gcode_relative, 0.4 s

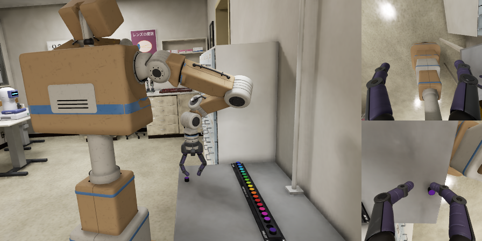R 137 -350 61, 2 1 -100, -25 97 1, 32, tips 0 -24 146, 0 24 146. L 407 48 330, 0 0 -100, 0 -100 0, 126, tips 0 75 146, 0 -74 147. Base. Camera -815 -608 523, 93 29 -22, 29 -96 -6

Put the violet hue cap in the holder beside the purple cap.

T1 G91 G1 X29.1 Y36.2 Z-12.5 A-0.2 B0.3 C-0.1 S32.4
T2 G91 G1 X0.9 Y0.5 Z-0.2
